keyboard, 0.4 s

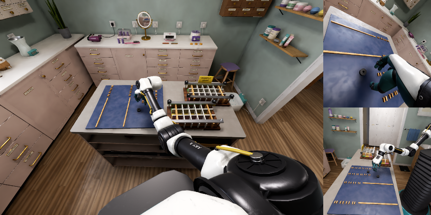R -138 581 572, -1 100 2, -82 -2 57, 45, tips 15 17 125, 23 77 125, 6 77 125, -10 41 66, -21 39 60. Base. Head -26 48. Camera 674, 0 75 67, 100 0 0

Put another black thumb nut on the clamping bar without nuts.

> a21 f23 s12 q7 x1
